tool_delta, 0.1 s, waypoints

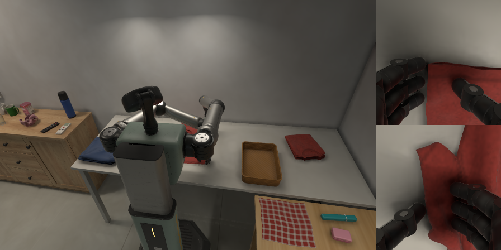R 97 1087 1404, 0 100 0, -98 0 -18, 28, tips 0 -24 145, 23 21 147, 0 22 146, -23 21 147. L 37 1088 1088, 0 100 -1, -99 0 17, 30, tips 0 24 145, 23 -23 147, 0 -23 147, -23 -23 147. Base. Camera 1108, -4 58 81, 100 7 0

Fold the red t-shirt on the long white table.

R500500501500500500502t500499500i500500500m500501499r500501500 L499500501500500500501t500500500i500501500m500499500r500501500 B500500500
